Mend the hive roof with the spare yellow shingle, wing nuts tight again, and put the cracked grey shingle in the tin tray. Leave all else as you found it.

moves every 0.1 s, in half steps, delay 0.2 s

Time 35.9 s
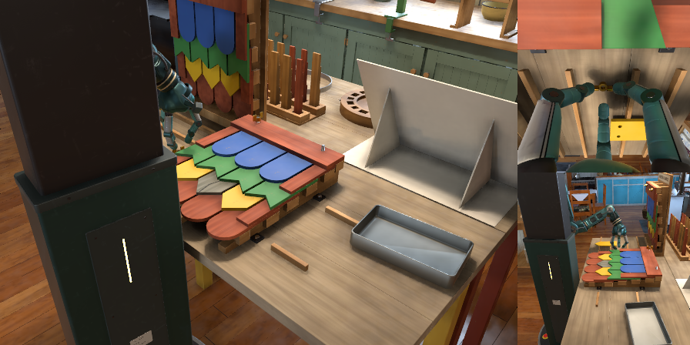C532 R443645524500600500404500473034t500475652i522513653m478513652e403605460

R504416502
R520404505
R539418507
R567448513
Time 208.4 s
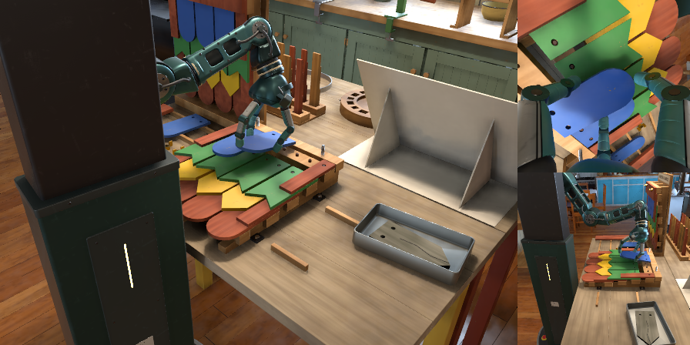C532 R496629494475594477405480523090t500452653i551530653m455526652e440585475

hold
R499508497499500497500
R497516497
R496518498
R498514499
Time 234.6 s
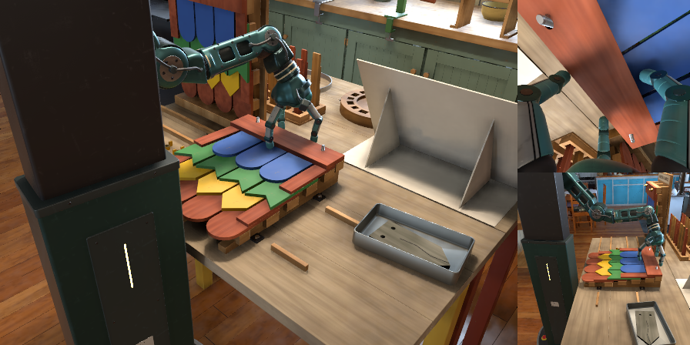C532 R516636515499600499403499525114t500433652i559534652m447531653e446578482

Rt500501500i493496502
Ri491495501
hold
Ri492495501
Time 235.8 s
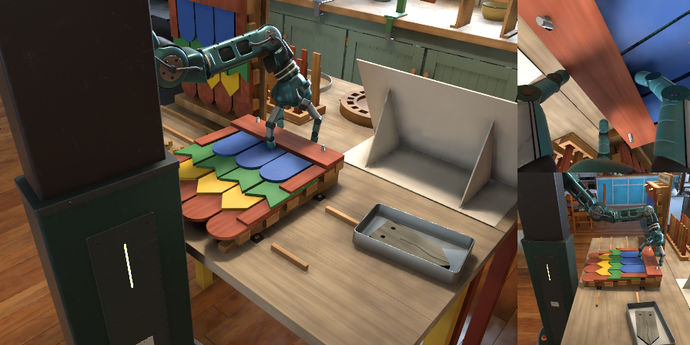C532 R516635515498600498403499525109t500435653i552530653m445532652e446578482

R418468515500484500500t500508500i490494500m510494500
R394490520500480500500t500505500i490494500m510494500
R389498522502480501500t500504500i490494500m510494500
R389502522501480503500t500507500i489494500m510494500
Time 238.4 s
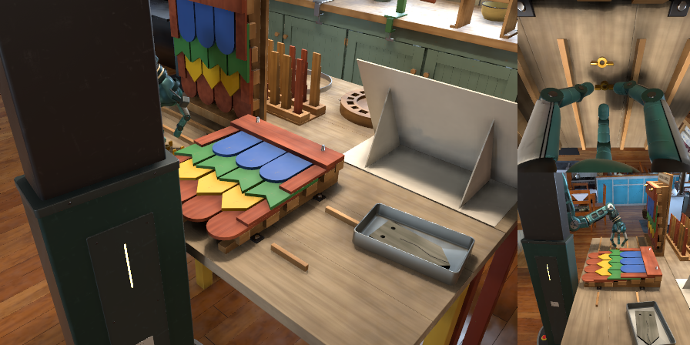C532 R435644532500600500404500472036t500473652i523513653m477513652e404598463

R496540498
R498534499500496500500
R500520500
hold
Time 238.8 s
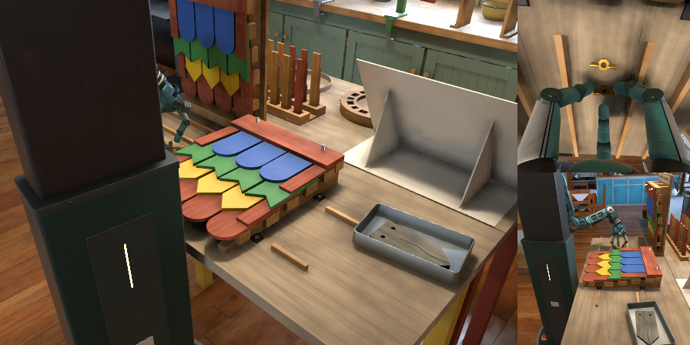C532 R434651532501600500406501466036t500473652i523513653m477513652e404598461

hold
R500500500
Rt500502500i497498500m502499500
Rt500505500i495497500m504498500
hold
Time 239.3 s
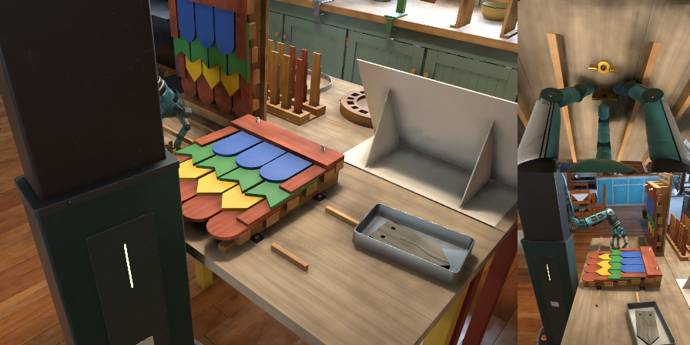C532 R434652532501600500406501465035t500474652i523513653m477513652e404598461

Rt500505500i495497500m504498500
Rt500505500i495497500m504498500
Ri495497500m504498500
Rt500505500i495497500m504498500
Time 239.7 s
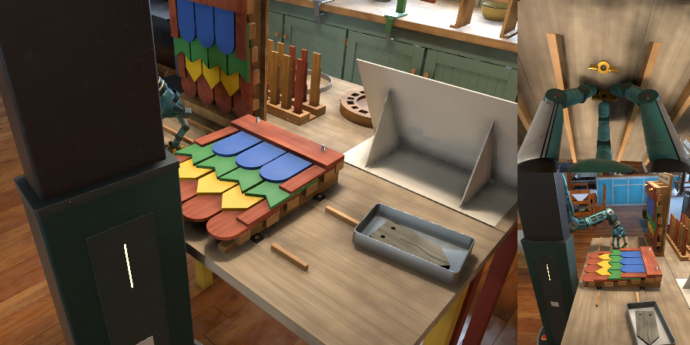C532 R434652532501600500406501465023t500480652i517510653m482510652e404598461

Rt500505500i495497500m504497500
Ri495497500m504497500
Rt500505500i499500499m500500499
Rt500505500i500500499m500500499
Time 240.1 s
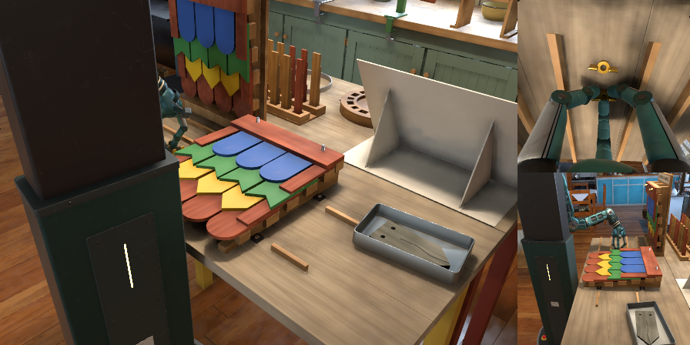C532 R434652532501600500406501465015t500485653i513507653m485509653e404598461

Rt500502499i495497498m505497498
Rt500504497i490494495m511494496
Rt500507495i485492492m515492493
R500498500t500509495i485492492m515492492
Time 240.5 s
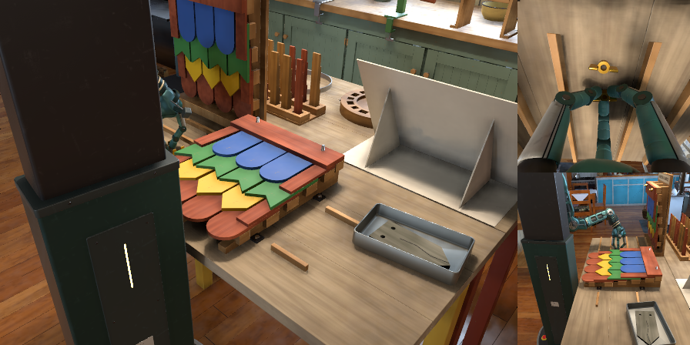C532 R434652532501600500406500465013t500487653i512507653m485509653e404598461

R500486500i485492492
R500474500i485492492
R500468500i486492492
R500470500
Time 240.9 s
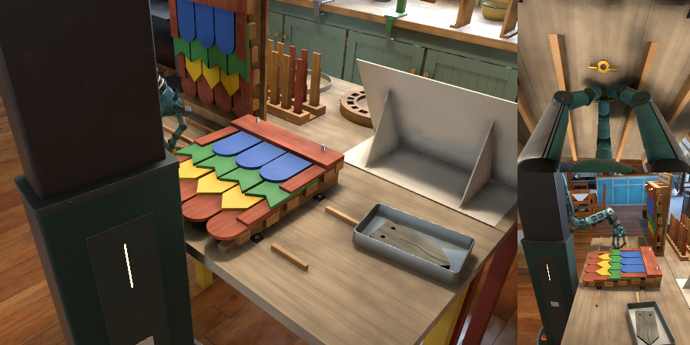C532 R434650532501600500406501465011t500488652i511507653m486508653e404598461

R500480500
hold
hold
hold
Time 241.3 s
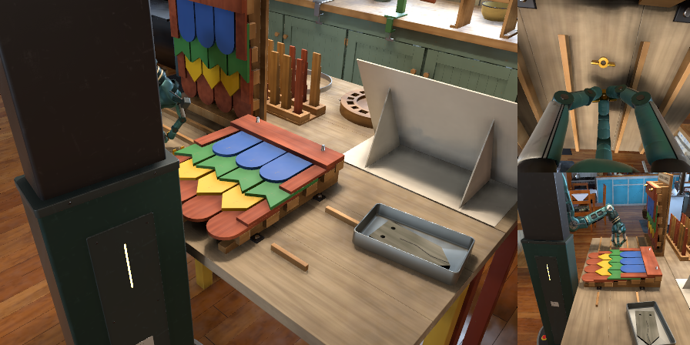C532 R434645532501600500406501465011t500488652i511507653m486508653e404598462

R500460500
R502420501
R517406501i485493492m515493492
R537420501i485493492m515493492
R565448503499502502500i485493492m515493492
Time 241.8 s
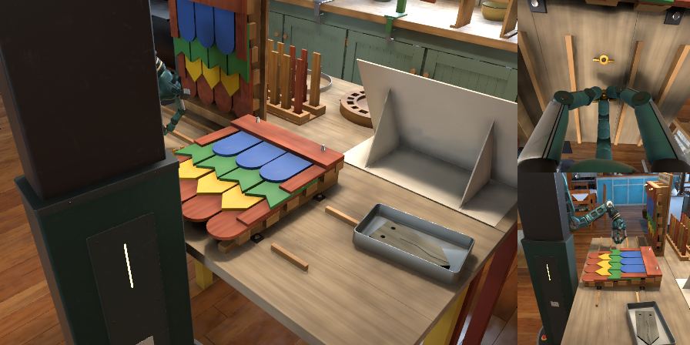C532 R435635532501600500406501465011t500488652i511507653m486508653e405597465

R585476506499504502500i485493492m515493492
R597494505498504499500i485493492m515493492
R599498504i485493492m515493492
R598498503501504498500i485493492m515493492
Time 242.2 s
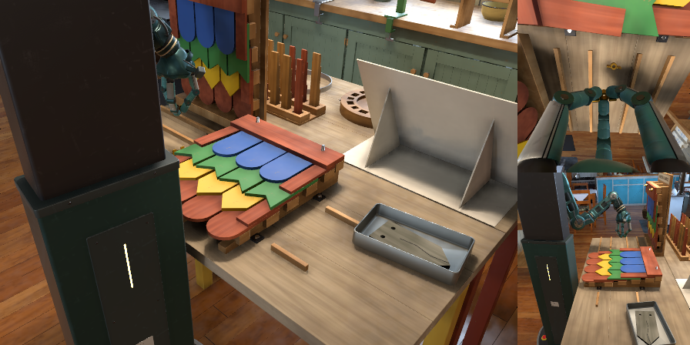C532 R449625533500600500406500467011t500488652i511507653m486508653e411595472

R597498505i485494492m515493492
R597500505501504498500i485494492m515493492
R599500504i485494492m515494492
R597500505500502500500i485494492m515494492
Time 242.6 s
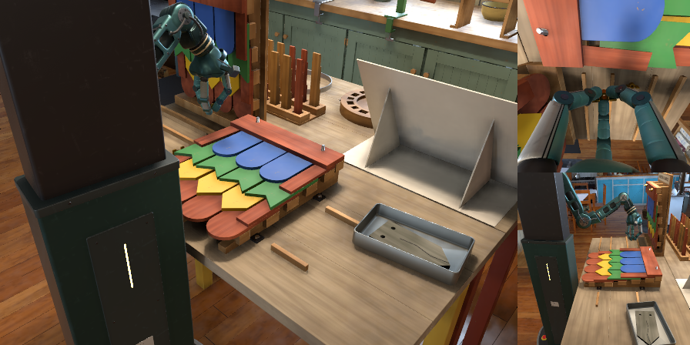C532 R470625533500600500405500469011t500488652i511507653m486508653e421591478

R595498504501504498500i485494492m515494492
R578500503i485494492m515494492
R556500502501502498500i485494492m515494493
R529500500i485494492m515494493
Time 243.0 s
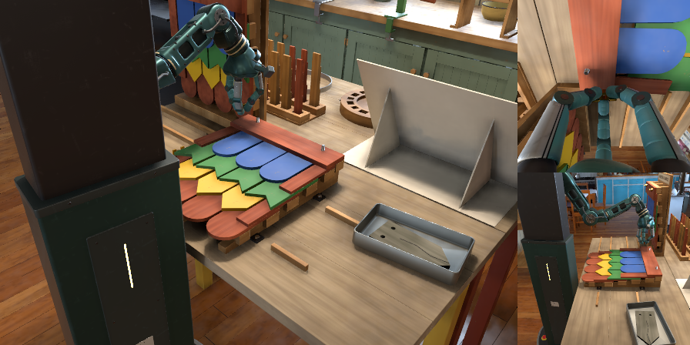C532 R491625534500600500404500472011t500488652i511507653m486508653e432586483

Ri485494492m515494493
R500500500t500507496i485494492m515494492
Ri484494492m515494492
Ri484494492m516494492
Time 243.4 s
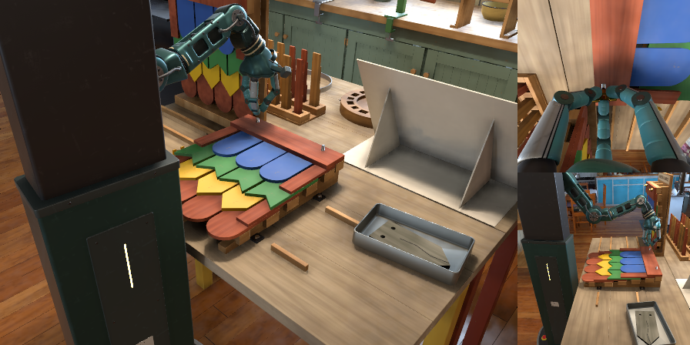C532 R496625534500600500404500472011t500488652i511507653m486508653e435584483

Rt500507497i484494492m515494493
Ri484494492m515494493
Ri484494492m515494493
Ri484494492m516494492
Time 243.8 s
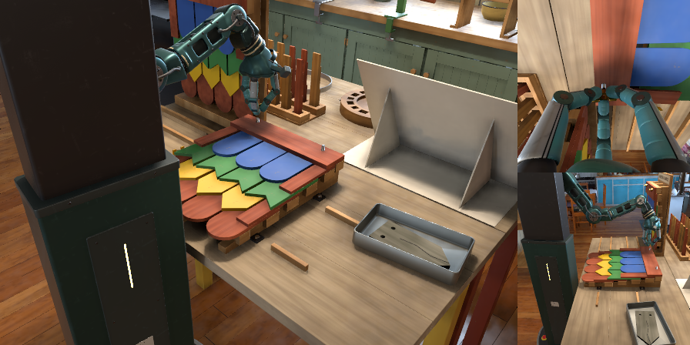C532 R496625534501600500404500472011t500487651i511507653m486508653e435584483

Ri484494492m516494492
R500502500i484494492m516494492
R501510498i484494491m516494492
R502518496i484495491m516494492
R502518496i484495491m516494492
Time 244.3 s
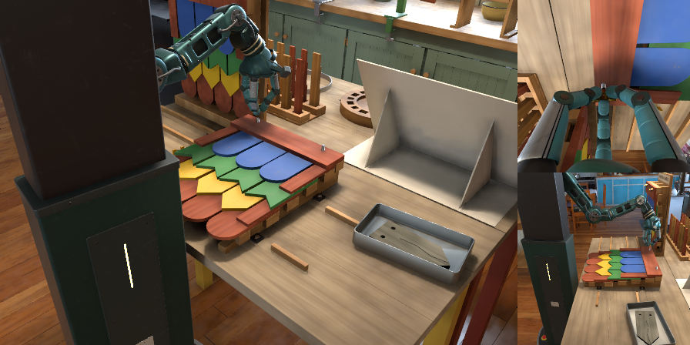C532 R496626534501600500404501472011t500487652i511506653m486508653e434584483

R501516498i484495492m516494492
R500514500i485495492m516494492
R500512500i485495492m516494492
R500508500i485495492m516494492
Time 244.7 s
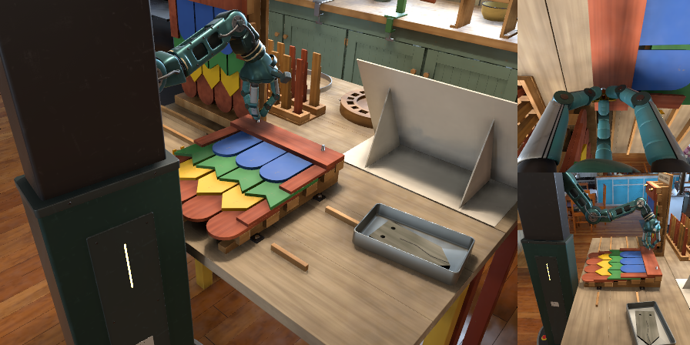C532 R497630534500600500404500472011t500487652i511506653m486508653e434585483

Ri484495492m516494492
R498500499i485495492m516494492
Ri485495492m516494492
Rt500506497i488496494m512495494
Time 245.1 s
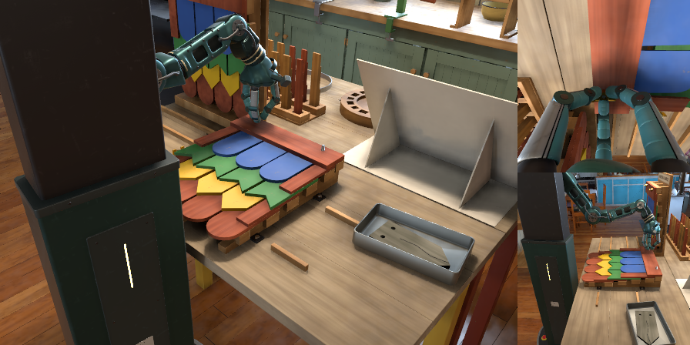C532 R497631534501600500404501472011t500487652i511506653m486508653e434585482

Rt500502499i496499498m504498498
Rt500499500i501500500m499500500
Rt500499500i501501500m499501500
Rt500498500i502501500m499501500
Rt500498500i502501500m498501500
Rt500494500i507504500m496503500
Rt500490500i512507499m492505499
Rm494503499
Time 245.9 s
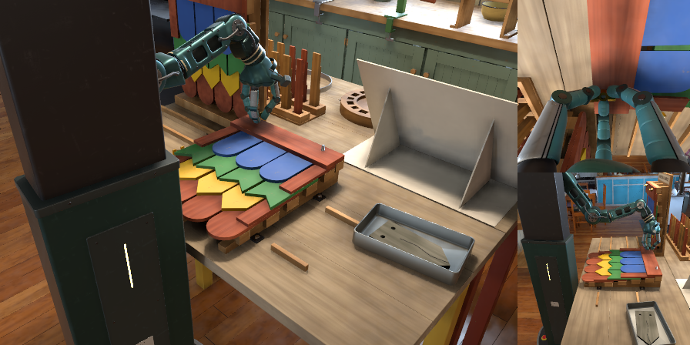C532 R497631534501600500404500472017t500484652i513508653m483510653e434585482

Rt500494500i506503500
hold
hold
R500498500
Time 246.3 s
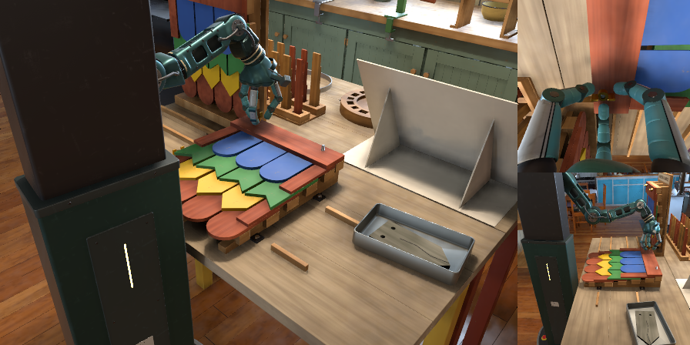C532 R496631534501600500404500472037t500474652i524514653m477513652e434585482

R500486500
R500474500i499500500
R500466500
R500468500
R502480501
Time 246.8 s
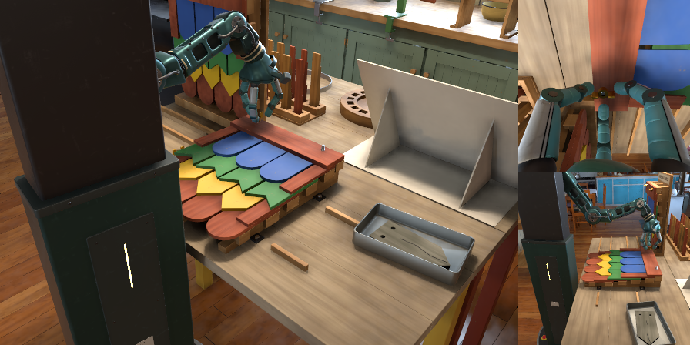C532 R496627534501600500404501472036t500474652i523513653m477513652e434585483

hold
hold
hold
R458500492
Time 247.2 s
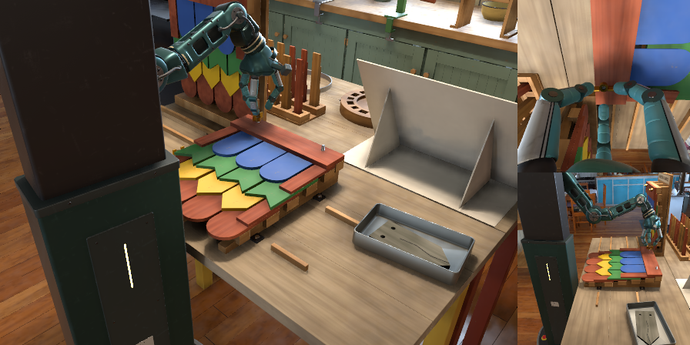C532 R497624534501600500404501472036t500474652i523513653m477513652e435584483

R415498483
R395500479
R395500479
R397500479499500502500
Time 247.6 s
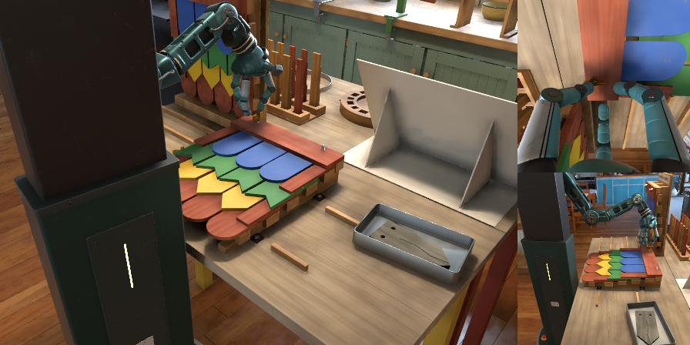C532 R486624532501600500404501472036t500474652i523513653m477513652e426590479

R399500480
R399502480
R400504478
R402516479
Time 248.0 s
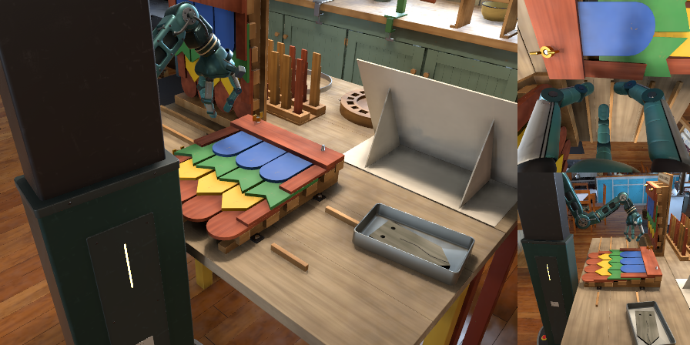C532 R464624528501600500404501472036t500474652i523513653m477513652e414595471

R412532482
R441562489
R476584495
R495580498
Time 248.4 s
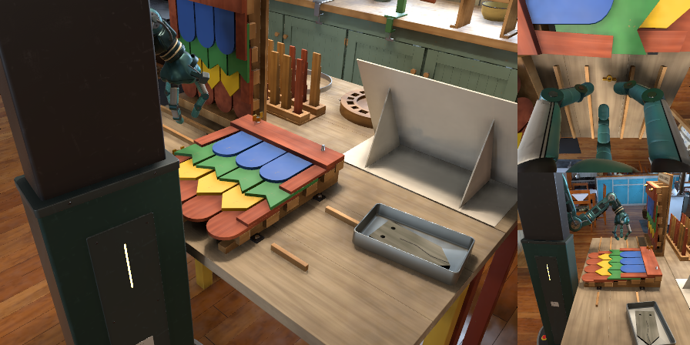C532 R445629524501600500404501472036t500474652i523513653m477513652e406598461

R498560499
R500532500502500501500
hold
R500500500
